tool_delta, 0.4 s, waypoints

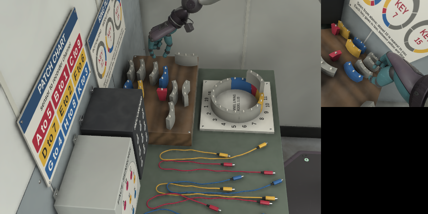R -74 966 1231, -10 99 -3, -98 -10 -14, 14, tips 15 26 124, 15 67 125, 7 44 74, -10 41 65, -21 39 59. Base. Camera 1064, -5 71 70, 100 7 0

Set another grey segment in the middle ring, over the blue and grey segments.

R478562521498496512501t500500500i500500500m500500500r500500500l500500500 B500500500
